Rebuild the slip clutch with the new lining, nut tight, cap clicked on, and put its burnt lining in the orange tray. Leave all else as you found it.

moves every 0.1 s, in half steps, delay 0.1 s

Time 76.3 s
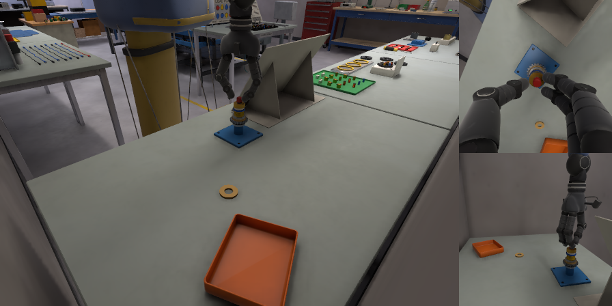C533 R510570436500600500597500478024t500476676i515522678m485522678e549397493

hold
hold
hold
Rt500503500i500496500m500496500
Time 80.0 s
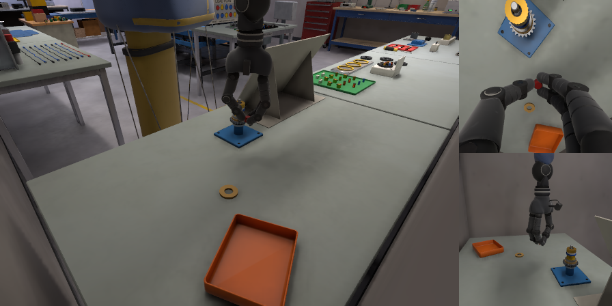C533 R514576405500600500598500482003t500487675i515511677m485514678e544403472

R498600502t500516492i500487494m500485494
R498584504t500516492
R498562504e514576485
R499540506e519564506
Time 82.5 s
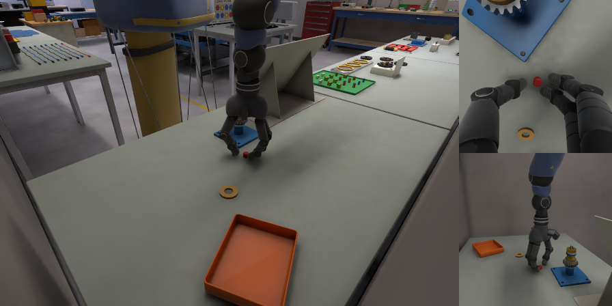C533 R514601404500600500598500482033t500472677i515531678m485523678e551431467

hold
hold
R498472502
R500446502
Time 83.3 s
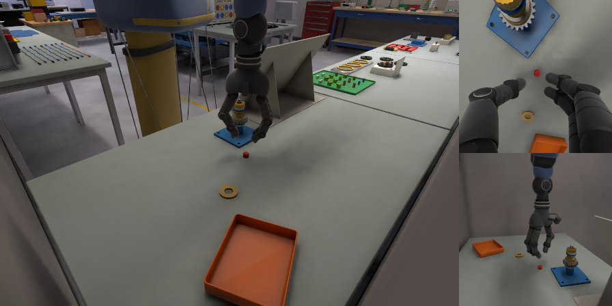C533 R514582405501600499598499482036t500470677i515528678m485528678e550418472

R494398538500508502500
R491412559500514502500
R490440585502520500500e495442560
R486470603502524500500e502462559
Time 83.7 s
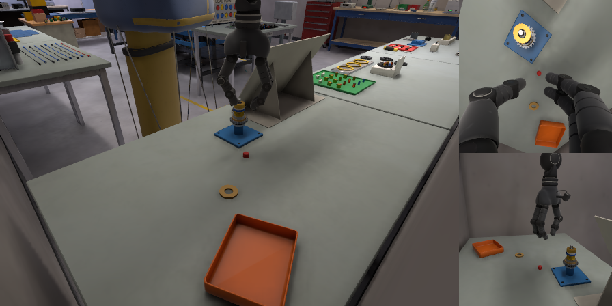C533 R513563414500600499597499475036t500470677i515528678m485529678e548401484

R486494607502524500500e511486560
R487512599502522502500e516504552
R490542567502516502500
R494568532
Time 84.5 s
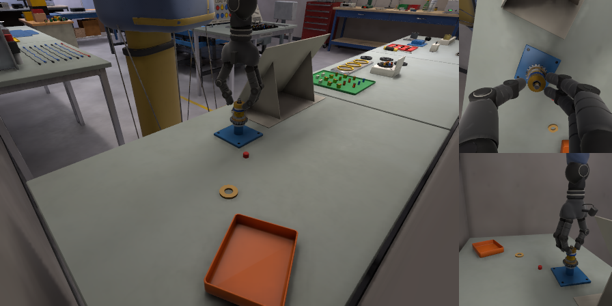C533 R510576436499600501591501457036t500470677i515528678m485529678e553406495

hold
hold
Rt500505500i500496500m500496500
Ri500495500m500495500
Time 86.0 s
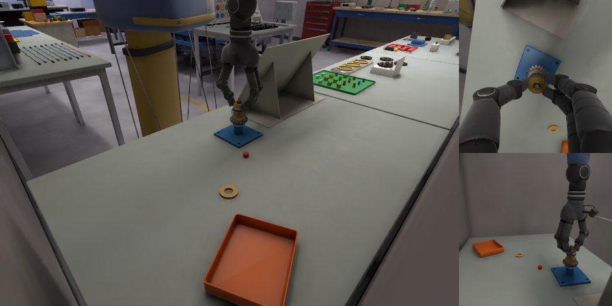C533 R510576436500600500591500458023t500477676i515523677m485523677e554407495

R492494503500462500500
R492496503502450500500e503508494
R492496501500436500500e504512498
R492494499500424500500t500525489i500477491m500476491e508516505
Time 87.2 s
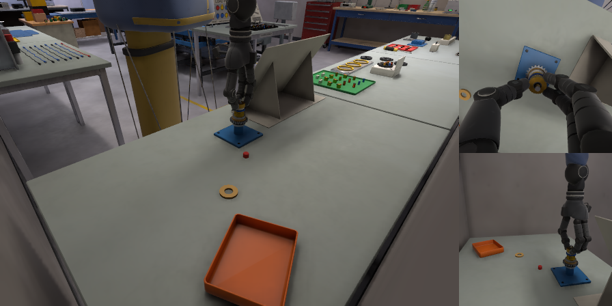C533 R510576435500600500540500592023t500478676i515523678m485524678e558416501

R504496504500400500500
R501496506500402500500e508522515
R501496506500402498500
R501496506500402498500
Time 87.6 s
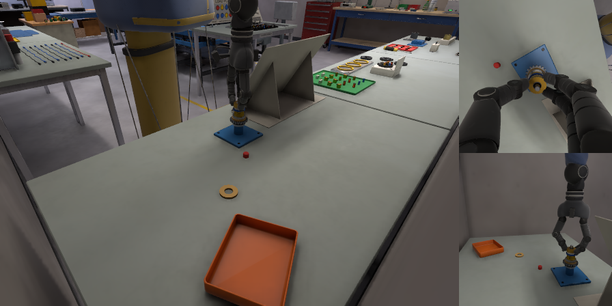C533 R511576435499600500469500595023t500477676i515523678m485524678e560420505

R501496506500402500500e507520513
R501496508500402500500
R499496508500402500500
R499496508500402500500e505522509
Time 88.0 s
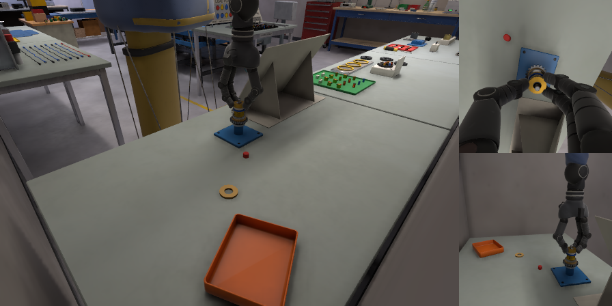C533 R511576435500600500414500551023t500477676i515523678m485523678e561424508

R499496508500404500500e504518504
R497496508500404498500
R497496508500402500500
R497496508500402500500e505522509
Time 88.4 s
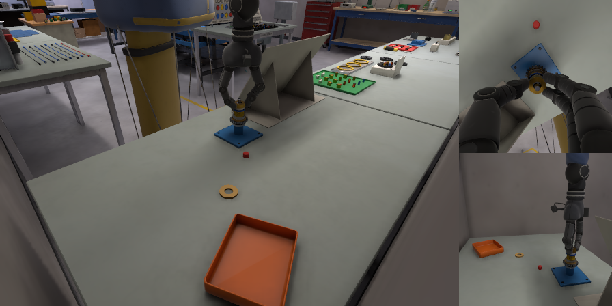C533 R512576436500600499402500482023t500477676i515523678m485524678e563428511

R495496506502402500500e504518500
R495496506502402500500
R495496506500402500500e502520502
R496496504500402500500
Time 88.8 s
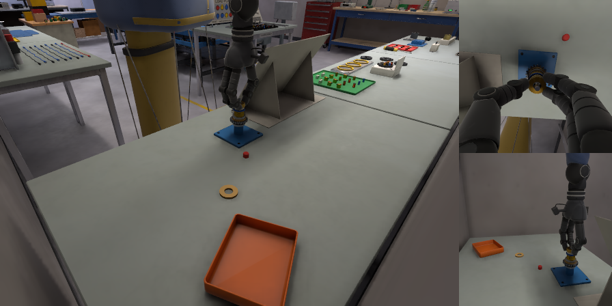C533 R512576436500600500438500422023t500477676i515523678m485524678e564432513

R496496504500402500500
R496496504500402500500e504520504
R496496502500404500500
R496496502500404500500
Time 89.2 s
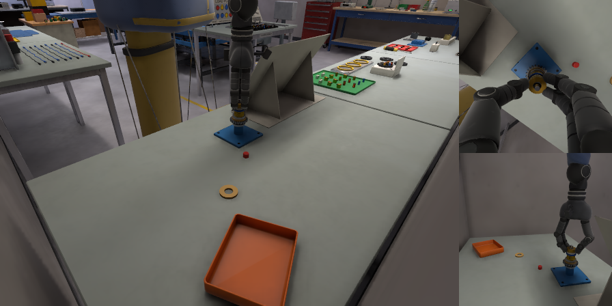C533 R511575437500600500504500400023t500477676i515523678m485524678e564436516

R496496500500404500500e500518496
R496496500500430500500
R498496500500468500500
hold
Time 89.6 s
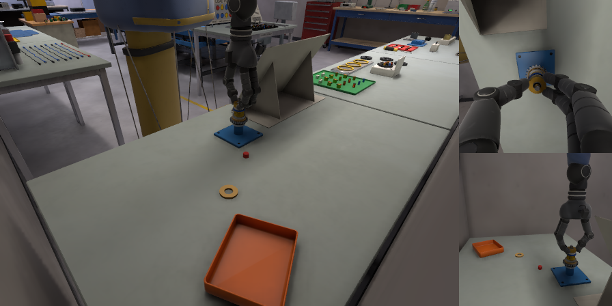C533 R510575437500600500563500422023t500477676i515523678m485523678e565439516

hold
Rt500523490i500480493m500479492
Rt500511496i500491497m500490497
Rt500499500i500501500m500501500
Rt500499500i500502500m500502500
Rt500498500i500503500m500503500
Rt500497500i500503500m500504500
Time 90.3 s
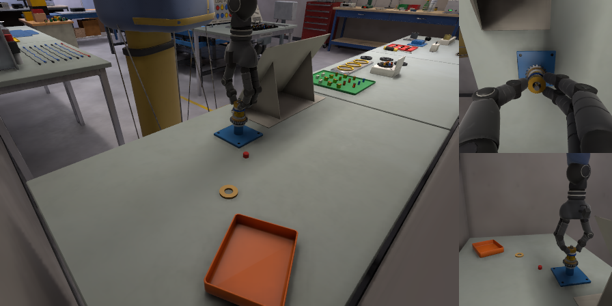C533 R510575437500600500565500424027t500475676i515525678m485525678e565439516

Ri500503500
Ri500501500m500502500
Rt500499500i500501500
Rt500499500
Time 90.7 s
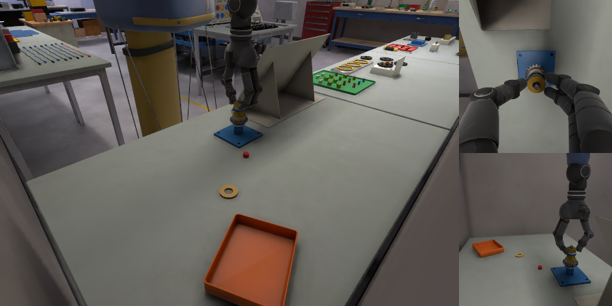C533 R510575436500600500565500424034t500472676i515528678m485528678e565439516

R498496504500502500500t500499500
R498496504500506500500t500499500
R500498504500510500500t500499500
R500498502500536500500
R500498502500570500500
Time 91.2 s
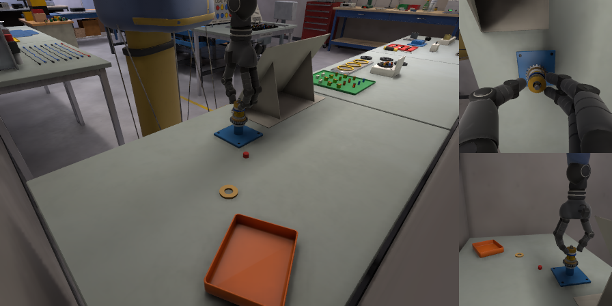C533 R510575437500600500562500422035t500471677i515528678m485528678e565439516

R500496504500590500500e499484492
R502496504498596500500
R502496502498598500500e497482492
R502498502500598500500
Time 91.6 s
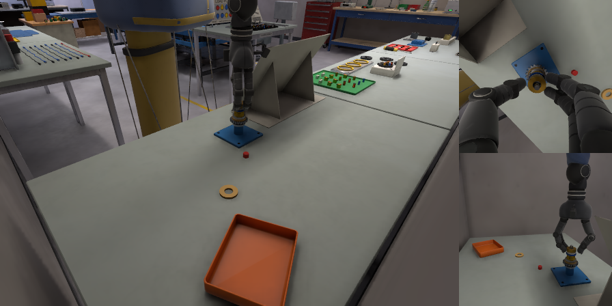C533 R511575437500600500508500400035t500470677i515528678m485529678e564436515

R500496502500598500500e494482481
R500498502500596500500
R500496502498596500500
R500496502498598500500e497484492
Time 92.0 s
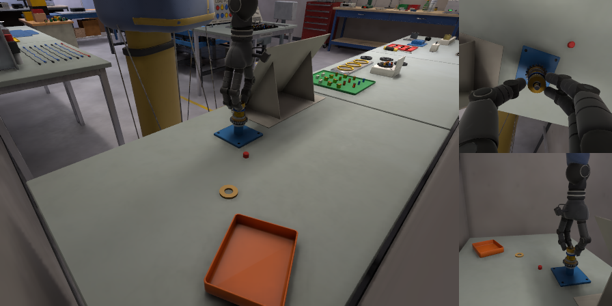C533 R511575436500600500441500419035t500470677i515528678m485529678e564432513

R500496502500598500500
R500498502500598500500e494482481
R500498500500596500500
R500496500498596500500
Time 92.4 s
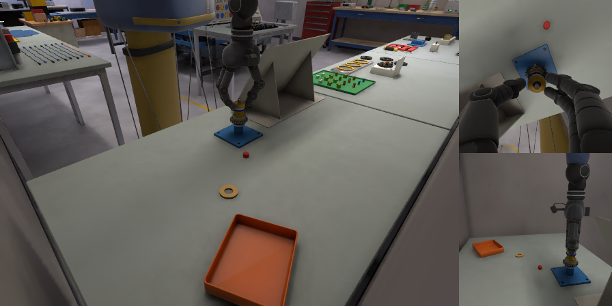C533 R511575436500600500402500478035t500470677i515528678m485529678e563428511

R498496500500598500500e497486488
R498496502500598500500e496482485
R498496500500600500500
R498498502500602500500e494482483
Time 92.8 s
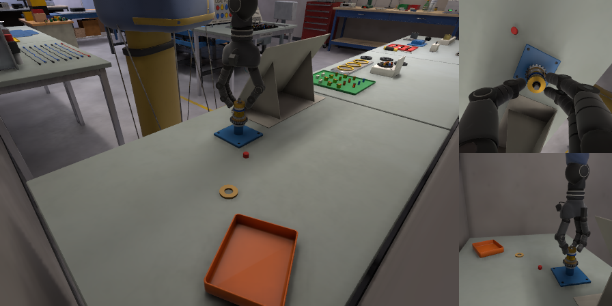C533 R511575436500600500412500547035t500470677i515528678m485529678e561424508

R498498502500602502500
R496496502500600502500e492482481
R498496502500600500500
R496496502498602500500e492482481
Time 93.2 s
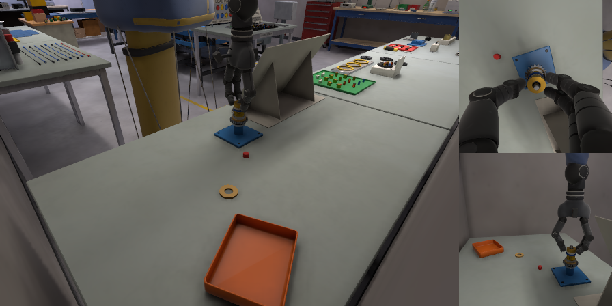C533 R511575436500600500467500594035t500470677i515528678m485529678e560420505

R496498504500602500500
R498496504500600500500
R498496504500600502500e492482485
R498496504500602502500
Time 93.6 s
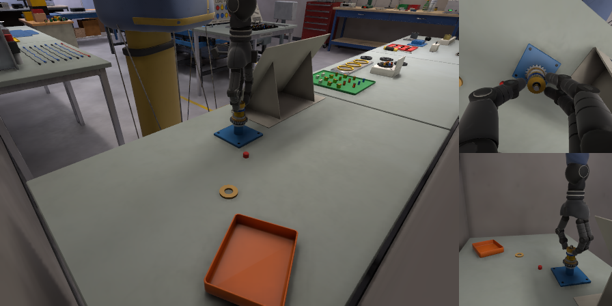C533 R511575435501600500539500592035t500470677i515528678m485529678e558416501

R498498504500602500500
R498498504500600500500e492484481
R498496504500598500500
R499496506500598500500e490482483
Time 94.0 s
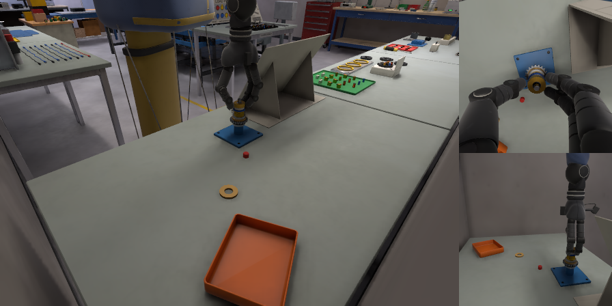C533 R510575436500600500591500542035t500470677i515528678m485529678e556412498

R499498506498598500500
R499498506498596500500e490484483
R500496504500568500500
R498496502500530500500
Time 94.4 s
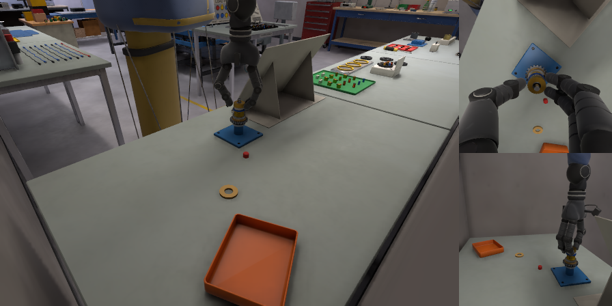C533 R510576436500600499596499472035t500470677i515528678m485529678e554408496

hold
R500498504500500500500
R500496504
Rt500502500i500499500m500498500
R498496502500498500500t500505500i500495500m500495500
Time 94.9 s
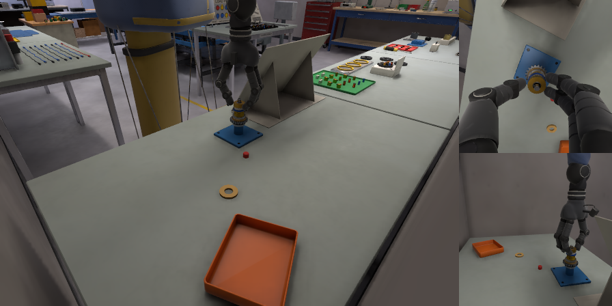C533 R510575436500600500591500459035t500470677i515528678m485529678e554407495

R500498502500496500500m500495500
R500498502500494500500t500505500i500495500m500495500
R500498504500492500500t500501500i500499500m500499500
R498498504500466500500t500505499i500497499m500497499
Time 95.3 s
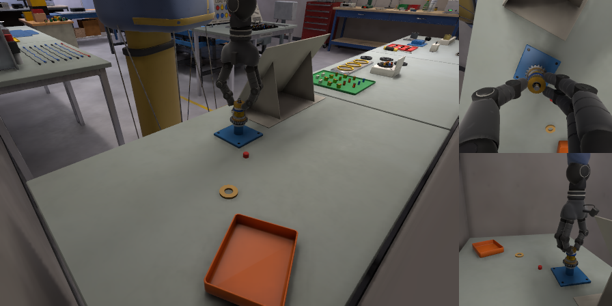C533 R510575436500600500592500462028t500474677i515525678m485525678e554407495

R498498502500430500500t500509497i500493498m500493498
R498496500500408500500t500512496i500491497m500491497e511522511
R500496500500402500500m500491497
R500496500500402500500t500512496i500490497m500490497e509520509
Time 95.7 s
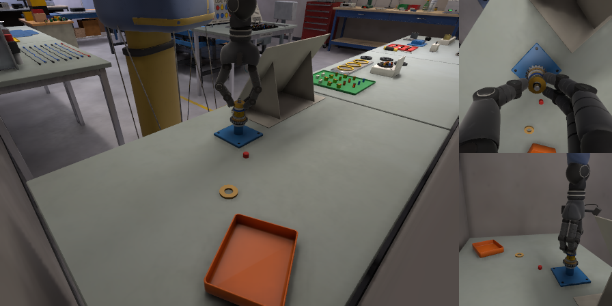C533 R510575436500600500600500503026t500476676i515524678m485524678e555409497

R500496500500402500500
R500496502500400498500
R502496502500398498500e509522509
R502496500500398500500
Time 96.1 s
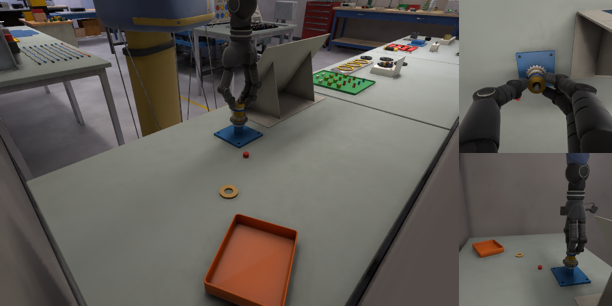C533 R510575436500600500573500569025t500476677i515523678m485523678e557414500

R502496502500398500500
R502496502500398500500e509522511
R502496502500400498500
R502496504500400498500
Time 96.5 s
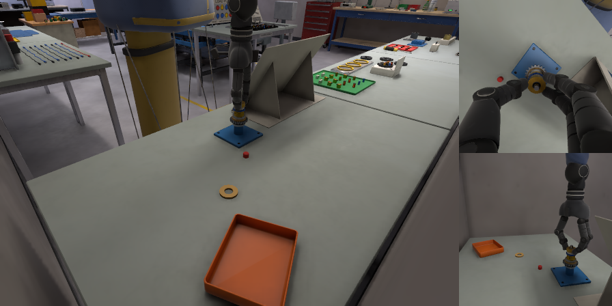C533 R511575435500600500507500600025t500476676i515523678m485523678e559418504

R502496504500398500500e508522515
R504496504500398500500
R501496506500398500500
R501496506500398498500e507520509
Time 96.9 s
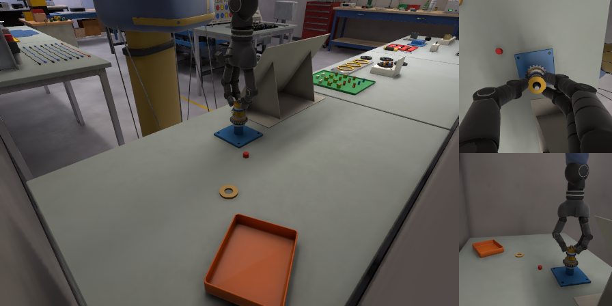C533 R511575435500600500438500578025t500476676i515523678m485524678e561422507

R501496506500400498500
R499496506500402500500e505518509
R499496506500402500500
R499496508500402500500
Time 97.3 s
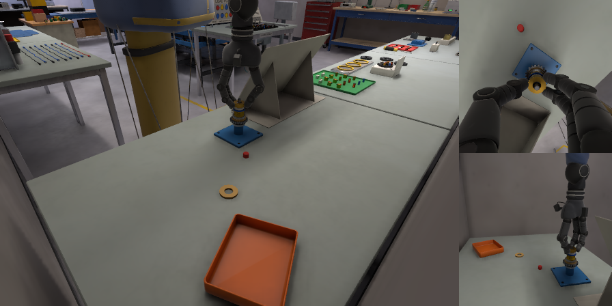C533 R511575436500600500401500517025t500476676i515523678m485524678e562426510

R499496508500404500500e503520506
R497496506502404500500e504516502
R497496506502402500500
R497496506500402500500e504520504
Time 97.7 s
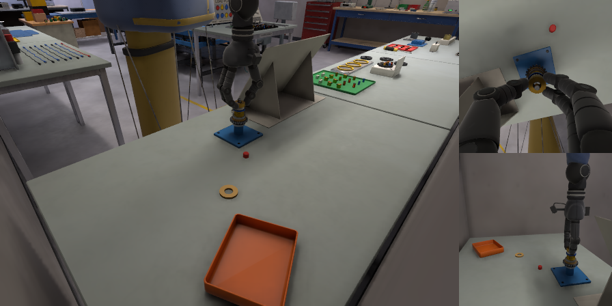C533 R512575436500600500414500448025t500476676i515524678m485524678e563430512

R497496506500402498500
R495496506500402498500
R496496504500404500500e504520504
R496498504500404500500
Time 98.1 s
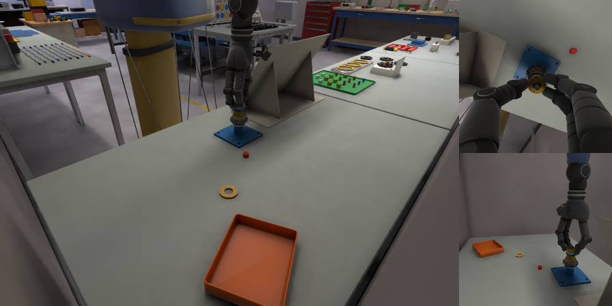C533 R511575437500600500470500405025t500476676i515524678m485524678e564434515

R496496504500402500500e502518500
R496496502500402500500
R496498502500404500500e502518500
R498496502500432500500
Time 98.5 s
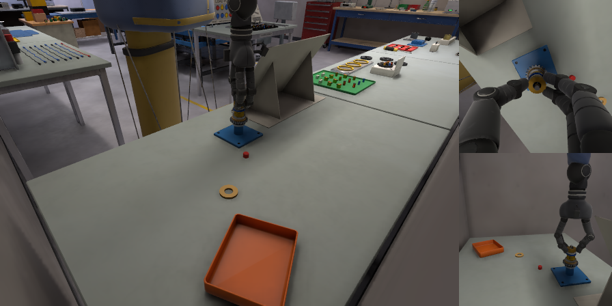C533 R511575437500600500539500408025t500476676i515524678m485524678e565438516

R498496502500468500500
hold
hold
R500496502500504500500t500510496i500491497m500491497
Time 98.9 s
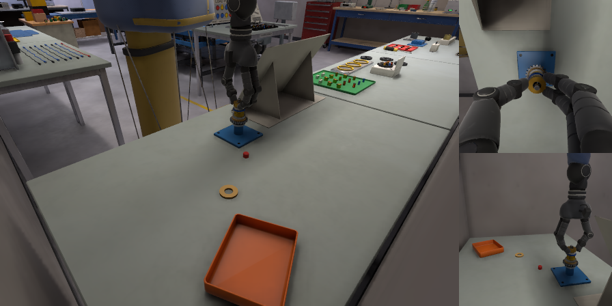C533 R510575437500600500566500425025t500476676i515524678m485524678e565439516

R500496502500506500500t500504499i500496499m500496499
R500498502500506500500t500499500i500501500m500501500
R500496502500514500500t500499500i500502500m500502500
R500496504500546500500t500498500i500504500m500503500
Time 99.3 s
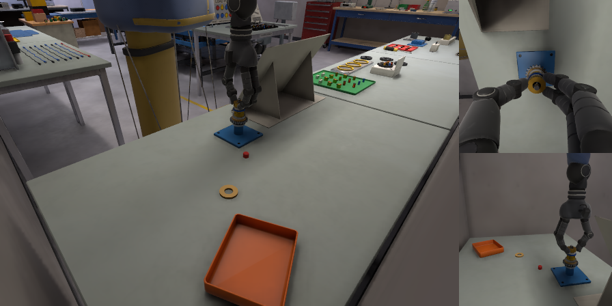C533 R511575437500600500563500423026t500475677i515524678m485524678e565439516

R500498504500578500500t500497500i500504500m500504500e499488492
R500498504500594500500
R500496502500598500500e497484488
R500498502500598500500t500498500
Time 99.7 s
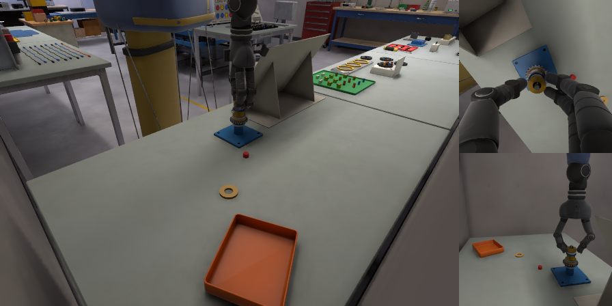C533 R511575437500600500521500402034t500472677i515528678m485529678e564436515

R502496502500596500500m500499500e497484490
R502498502500596500500m500499500
R500496502498598502500e493482487
R500496502498598502500
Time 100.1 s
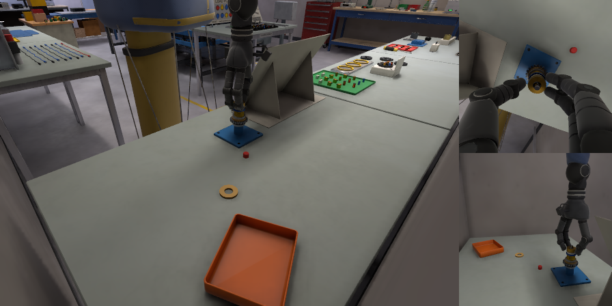C533 R511575437500600500452500412036t500470677i515528678m485529678e564433513

R500496502498598500500
R500498502500596500500e497486488
R500496500500596500500
R500496500500598500500e494482481
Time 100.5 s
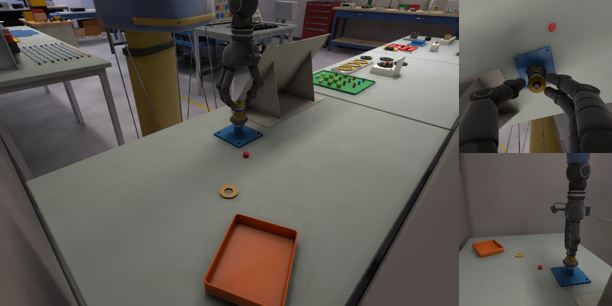C533 R511575437500600500406500466036t500470677i515528678m485528678e563429512

R498498502500598500500
R498498502500598500500e496484485
R498496500498598500500
R498496500498600500500e495482487
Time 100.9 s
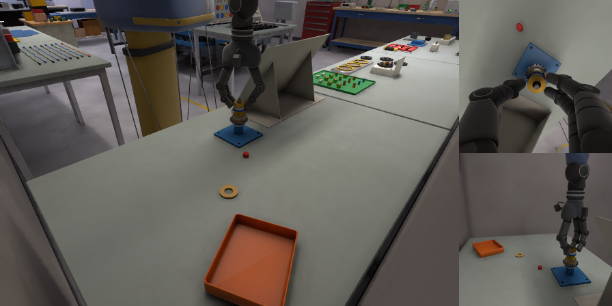C533 R511575436500600500407500536036t500470677i515528678m485528678e562425508

R498496502500600500500
R496496502500602502500e492482481
R498498502500602502500
R498498502500602500500
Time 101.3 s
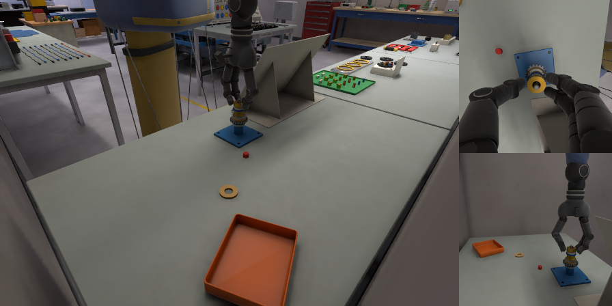C533 R511575436500600500455500589036t500470677i515528678m485528678e560421506

R496496504500600500500e492482479
R496496504500600500500
R498496504500602500500e492482483
R498498504500602500500e494482485
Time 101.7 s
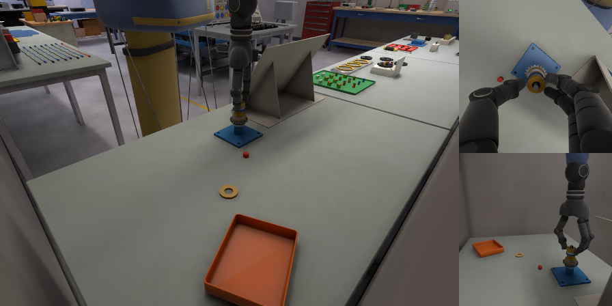C533 R511575436500600500527500596036t500470677i515528678m485528678e559417502

R498496504500602502500
R498496504500600502500e490482481
R498496504500598500500
R498496504498598500500
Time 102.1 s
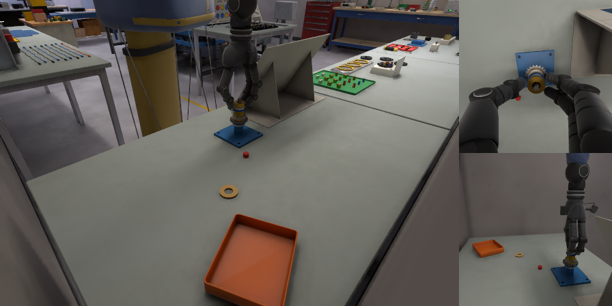C533 R510575436500600500585500553036t500470677i515528678m485528678e557412499

R499498506498598500500e490486483
R499498506500598500500
R499496506500590500500
R500496504500558500500
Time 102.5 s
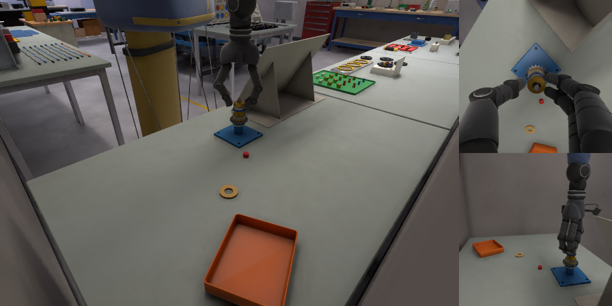C533 R510575436500600500599500484036t500470677i515528678m485528678e554408496

hold
hold
R498498502
hold
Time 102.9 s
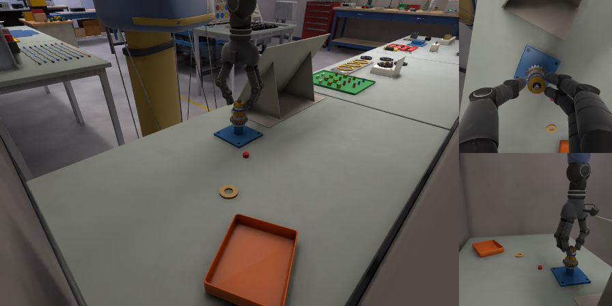C533 R510575436500600500591500459036t500470677i515528678m485528678e554407495

hold
hold
R498498502
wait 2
R500498504
hold
Rt500506500i500495500m500494500
R500496502500498500500
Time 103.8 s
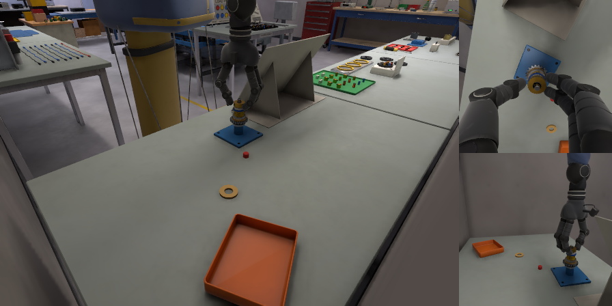C533 R510575436500600500592500460036t500470677i515528678m485528678e554407495

R500496502500494500500t500506500i500495500m500494500
R500498502500492500500t500502500i500495500m500500499
R498498502500472500500i500499499m500498499
R498496502500438500500t500506498i500496499m500494498e507514507
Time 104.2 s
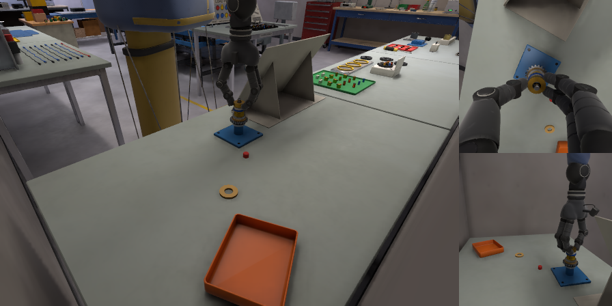C533 R510575436500600500593500463027t500474677i515524678m485525679e554407495

R498496502498412500500t500510497i500493498m500491498
R500498502500404500500t500513495i500490497m500489497e511520511
R500496502500402500500
R500496500500400500500
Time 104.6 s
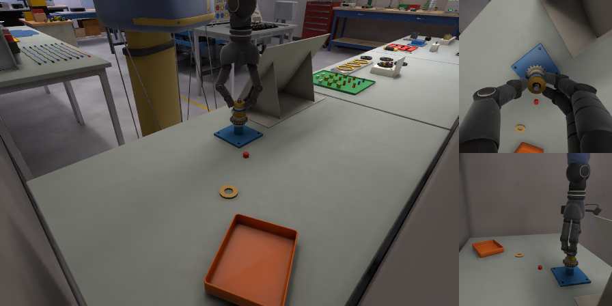C533 R510575436500600500598500517025t500475677i515523678m485523678e556410498

R500496500500400500500e509522509
R500496502500400500500
R500496502500398500500
R502496502500398500500
